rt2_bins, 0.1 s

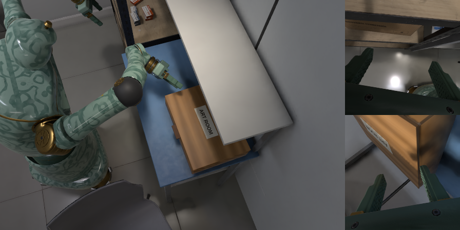R 638 -164 118, 56 -71 -43, 2 54 -84, 55. L 461 367 68, 44 -17 -88, -28 -96 4, 90. Base. Camera 386 -682 1144, 16 36 -92, 91 -40 0

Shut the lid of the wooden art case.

0 126 134 130 128 128 128 127 128 128 128 128 128 128 46 128 128 128
